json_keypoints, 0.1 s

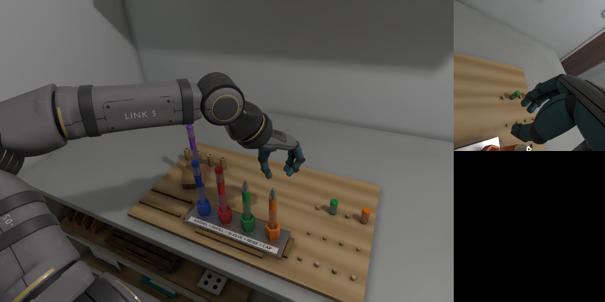R 440 -78 979, 2 2 -100, 67 -74 0, 27, tips 13 20 104, 20 59 106, 6 59 105. Base. Camera 23 -215 1354, 69 42 -59, 46 -89 -9
{"arm": {"points": [437.5, -80.0, 1098.5, 423.9, -60.4, 978.6, 455.4, -95.1, 978.5], "thumb": [12.6, 19.6, 104.5], "index": [19.7, 59.2, 105.5], "middle": [5.6, 58.9, 105.0]}, "base": [0.0, 0.0, 0.000]}

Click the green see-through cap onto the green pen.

{"arm": {"points": [469.8, -120.6, 1064.4, 456.6, -102.0, 944.3, 487.4, -137.2, 944.5], "thumb": [12.7, 19.4, 104.5], "index": [19.9, 58.8, 105.5], "middle": [5.6, 59.3, 105.0]}, "base": [-0.1, 0.0, 0.000]}
